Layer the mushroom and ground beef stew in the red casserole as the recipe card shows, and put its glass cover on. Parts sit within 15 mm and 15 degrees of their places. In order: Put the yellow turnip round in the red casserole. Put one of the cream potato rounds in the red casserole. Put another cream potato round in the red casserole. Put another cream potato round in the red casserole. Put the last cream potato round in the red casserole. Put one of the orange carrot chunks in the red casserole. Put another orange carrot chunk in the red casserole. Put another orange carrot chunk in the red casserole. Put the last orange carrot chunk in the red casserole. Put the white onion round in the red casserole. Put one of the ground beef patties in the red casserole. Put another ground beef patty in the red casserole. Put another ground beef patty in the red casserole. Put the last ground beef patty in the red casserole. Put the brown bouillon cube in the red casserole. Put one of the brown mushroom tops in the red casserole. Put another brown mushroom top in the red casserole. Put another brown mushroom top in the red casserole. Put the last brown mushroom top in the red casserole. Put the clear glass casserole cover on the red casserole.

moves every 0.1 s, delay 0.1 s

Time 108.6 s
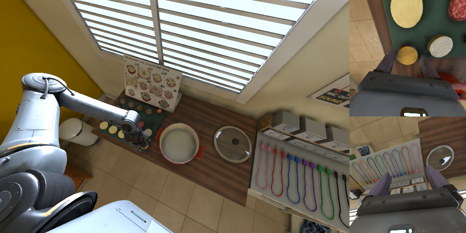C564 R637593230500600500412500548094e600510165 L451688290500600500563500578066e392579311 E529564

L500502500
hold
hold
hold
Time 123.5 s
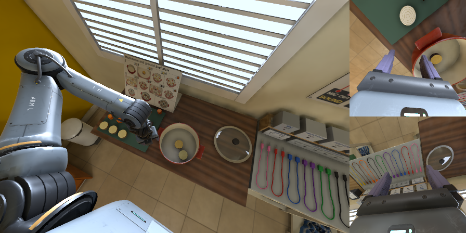C564 R637593230500600500412500548094e600510165 L464662291500600500594500534068e405563318 E529564

L452502516e439502467
L452503517
L451505516
L452507516
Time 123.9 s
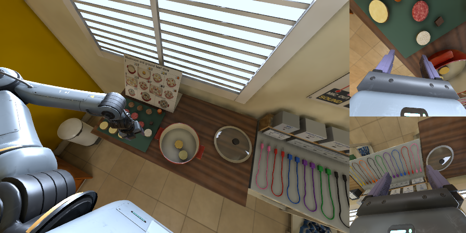C564 R637593230500600500412500548094e600510165 L442663299500600500594500534068e378565303 E529564

L454511517
L455516516
L458520515
L467524511
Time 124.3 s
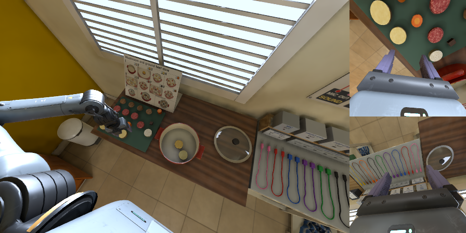C564 R637593230500600500412500548094e600510165 L422669306500600500594500534068e360571284 E529564

L478525508
L489520504
L496513501
L499506501
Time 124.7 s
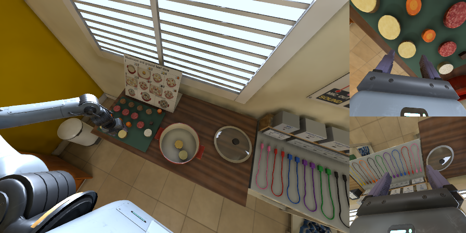C564 R637593230500600500412500548094e600510165 L413679309500600500594500534068e357572279 E529564

L500502501
hold
hold
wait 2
L499505499
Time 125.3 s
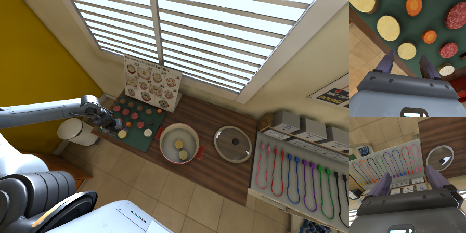C564 R637593230500600500412500548094e600510165 L413680309500600500594500534068e357572279 E529564

L499511499
L500517499
L500519500
L500515500
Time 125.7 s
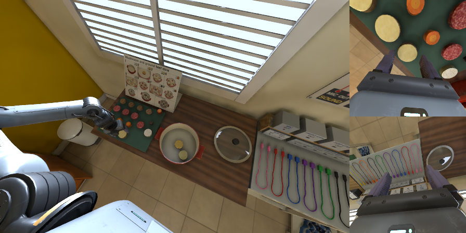C564 R637593230500600500412500548094e600510165 L413685308500600500594500534068e359572281 E529564

L500509500500500500482
L500504500
L500502500
hold
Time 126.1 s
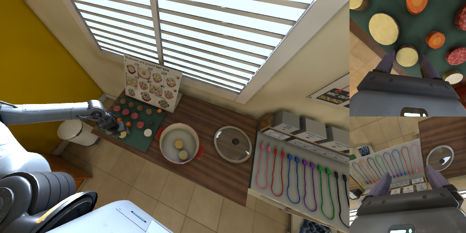C564 R637593230500600500412500548094e600510165 L413689309500600500594500534068e361573284 E529564

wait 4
L500500500500500500495
hold
hold
L500492500
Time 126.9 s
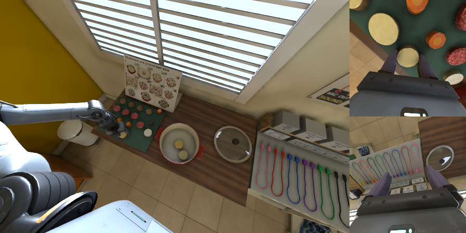C564 R637593230500600500412500548094e600510165 L413690309500600500594500534054e361573284 E529564

L501483500
L505471500
L512462500
L524462500
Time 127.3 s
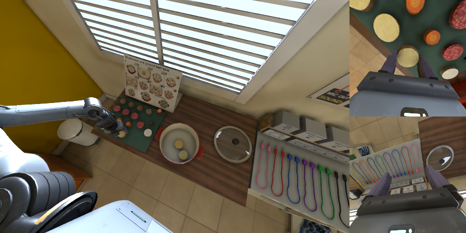C564 R637593230500600500412500548094e600510165 L414682308500600500594500534054e358572281 E529564

L535468500
L544476500
L547482499
L550487499
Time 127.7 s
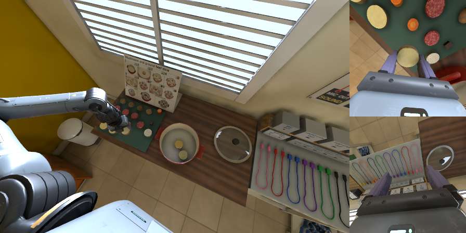C564 R637593230500600500412500548094e600510165 L428668308500600500594500534054e364570289 E529564

L550491499
Re500500500 L550493499e548491538
L550495500
L551497501
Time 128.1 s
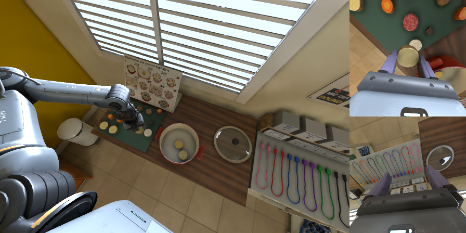C564 R637593230500600500412500548094e600510165 L450663308500600500594500534054e383567307 E529564

L551499499
L551499499
L551500499e552498516
L550500500e552498511
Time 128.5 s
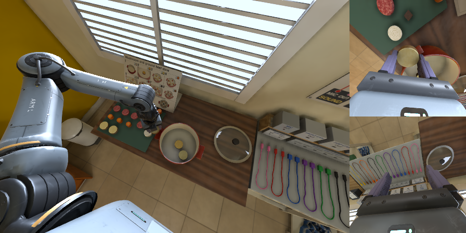C564 R637593230500600500412500548094e600510165 L473662308500600500594500534054e407566318 E529564

L549501500e550500507
L542503499
L534504500
L522507500
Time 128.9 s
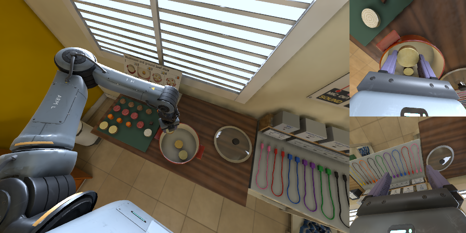C564 R637593230500600500412500548094e600510165 L494663307500600500594501534054e429566322 E529564

L511508500
hold
hold
L500500500
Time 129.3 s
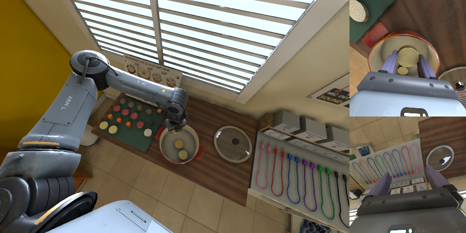C564 R637593230500600500412500548094e600510165 L501666307500600500594500534054e435568322 E529564

hold
L500501500
L500506500
L500514500
L500525500
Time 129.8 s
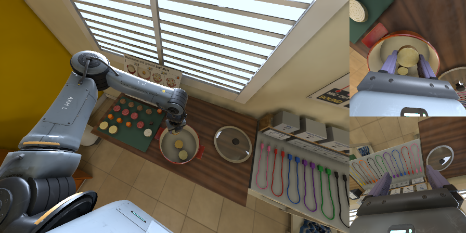C564 R637593230500600500412500548094e600510165 L501667307500600500594500534054e436569322 E529564

L500534500
L500536500
L500532500e506515498
L500525500
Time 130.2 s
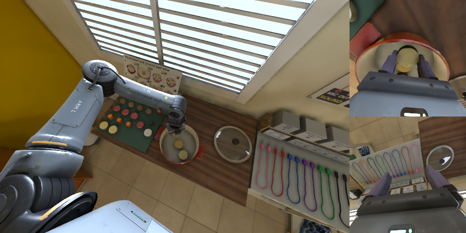C564 R637593230500600500412500548094e600510165 L501681307500600500594500534054e438577321 E529564

L500519501
L499513500
L500508500500500500510
L500503500500500500509
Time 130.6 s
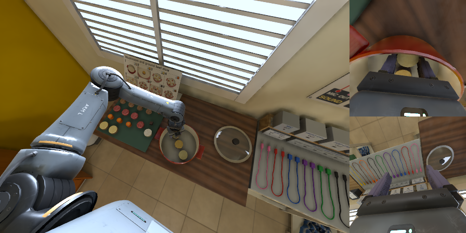C564 R637593230500600500412500548094e600510165 L501690307500600500594500534054e440581320 E529564

hold
L500501500
hold
hold
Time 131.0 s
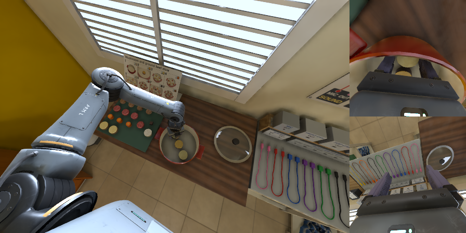C564 R637593230500600500412500548094e600510165 L501691307500600500594500534063e440582320 E529564

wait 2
L500491500
L500480500
L500466500
L499455500
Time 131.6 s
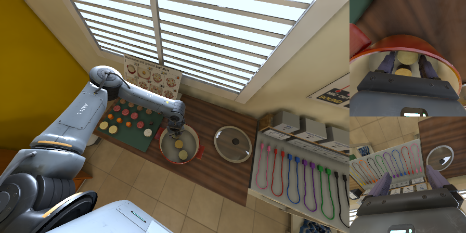C564 R637593230500600500412500548094e600510165 L501686307500600500594500534063e439580321 E529564

L496454501
L488461501500500500505e483474502
L472472502500498500500
L457481504500497501500
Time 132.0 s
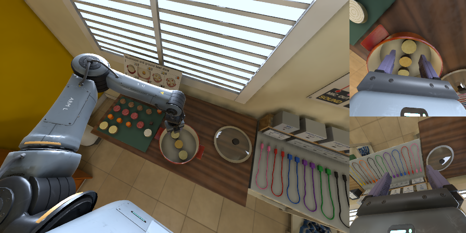C564 R637593230500600500412500548094e600510165 L498668307500600500594500534063e433569322 E529564

L448491503499495501500
L447497504500493500500
L445501504500492500500
L445501504499492500500
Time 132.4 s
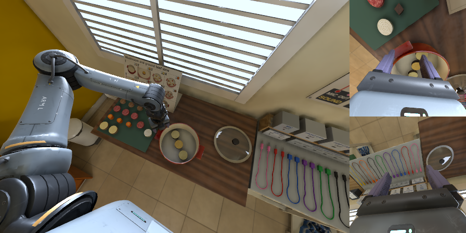C564 R637594230500600500412500548094e600510165 L477662309500600501591500542068e410566319 E529564

L445501505500492500500e446498475
L445501505500492501500e448499471
L446502504500493501500
L445504504500493500500
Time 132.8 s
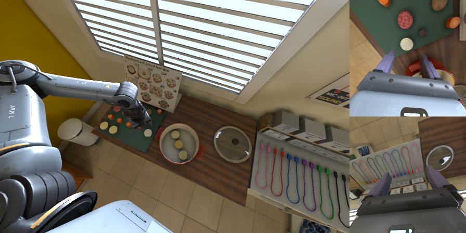C564 R637594230500600500412500548094e600510165 L452663312500600500585500553068e385566308 E529564

L446504504500492500500
L445506504500492500500
L446507505500492500500
L446509504500492501500
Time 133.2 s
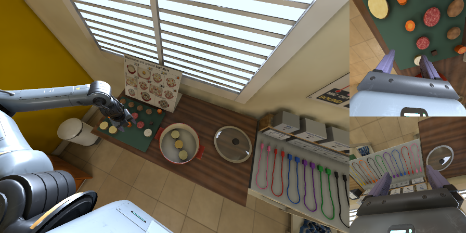C564 R637593230500600500412500548094e600510165 L428664313501600500578500562068e364570289 E529564

L448514505500492501500
L450518504500492500500
L459522503500493500500e489505475
L470525502501493501500
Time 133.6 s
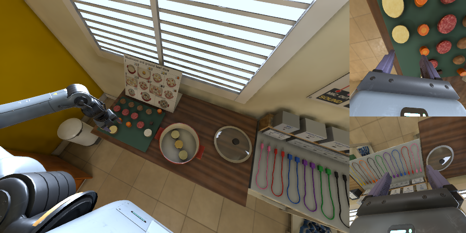C564 R637593230500600500412500548094e600510165 L404670315500600500570500571068e354571272 E529564

L484521502501494501500
L493514500500495500500
L499507501
hold
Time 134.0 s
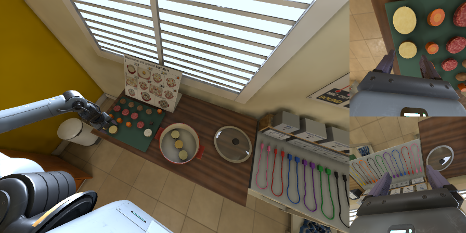C564 R637593230500600500412500548094e600510165 L396679316500600500563500578068e353573269 E529564

L500500500
hold
L500501500
L500505500
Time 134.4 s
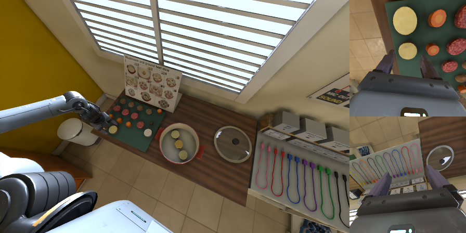C564 R637593230500600500412500548094e600510165 L395680316500600500563500578068e353573270 E529564

L500511500
L501516500
L501518500
L500515500e505498512
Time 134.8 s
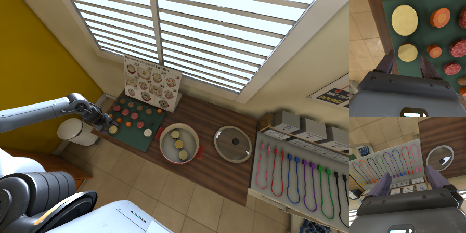C564 R637593230500600500412500548094e600510165 L396685316500600500563500578068e354573272 E529564

L500509500500500500482e504498508
L500504500e501498504
L500502500
hold
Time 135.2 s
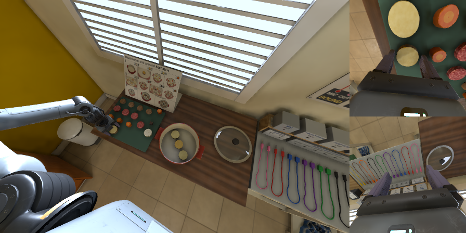C564 R637593230500600500412500548094e600510165 L396689316500600500563500578064e356572276 E529564

hold
hold
L500500500500500500495
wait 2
L500493500
L501484500
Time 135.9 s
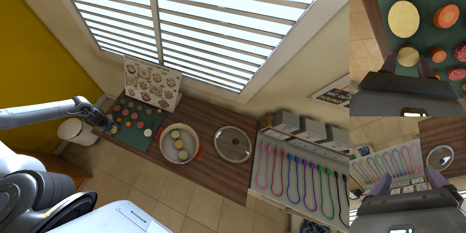C564 R637593230500600500412500548094e600510165 L396689316500600500563500578054e356572276 E529564

L506472498
L513464496
L524465492500497500500
L535470489500493500500
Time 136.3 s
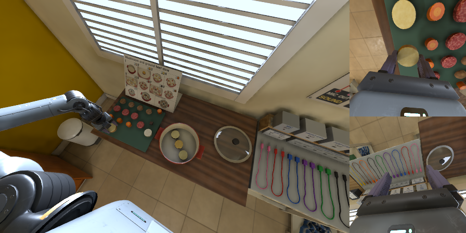C564 R637593230500600500412500548094e600510165 L400676315500600500562500578054e353570271 E529564

L542477486500490500500
L545484485499487500500
L547488485499485500500
L547490485499485500500
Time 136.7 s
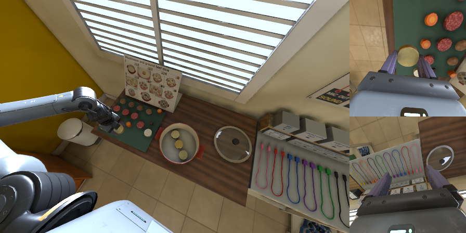C564 R637593230500600500412500548094e600510165 L419667308500600500548500588054e356570278 E529564

L548492484500485500500
L548495484500485500500e535500543
L548496484500486500500e540497544
L547496485500486500500e545499541
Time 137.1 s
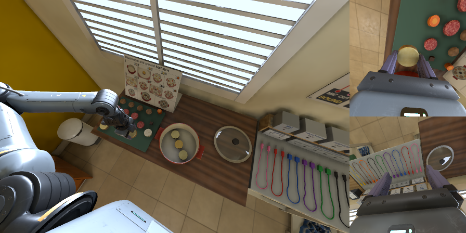C564 R637594230500600500412500548094e600510165 L440664301500600501527500596054e370571296 E529564

L548498484499485499500e553496538
L548499484499485499500e558491535
Re500502500 L548499485500485500500e563489531
L547499484500485500500e566490525
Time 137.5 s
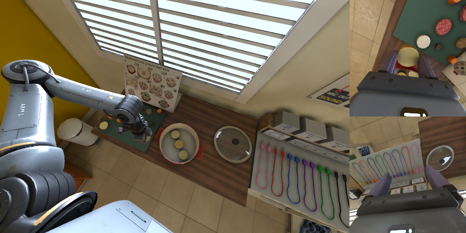C564 R637593230500600500412500548094e600510165 L461662294500600500504500600054e393568313 E529564

Re501497499 L548499484500485500500e563494518
L546501485500485500500e560499511
L540504486500485500500e554494506
L532505489500486499500e541494502
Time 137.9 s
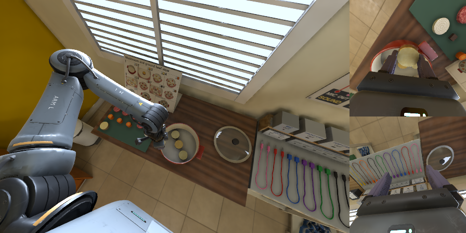C564 R637594230500600500412500548094e600510165 L482663287499600500481499598054e422566321 E529564

L521506493500489499500e525502500
L510507497499492500500e511504500
L504505499499495500500e503505500
Le500503500
